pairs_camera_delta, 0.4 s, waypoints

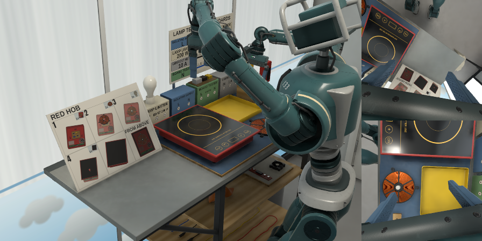R 301 -179 1998, -22 94 25, -87 -31 39, 110. L 67 -176 1516, 0 89 46, -41 42 -81, 110. Base. Camera 986, 0 -89 -46

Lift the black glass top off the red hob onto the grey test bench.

R: position x=-83 y=+61 z=-31 rotation rx=+2.7 ry=+17.5 rz=-1.2 | L: position x=-2 y=+5 z=+8 rotation rx=+0.5 ry=+3.1 rz=+1.6 | base forward=+0 left=+0 turn_left=+0.0
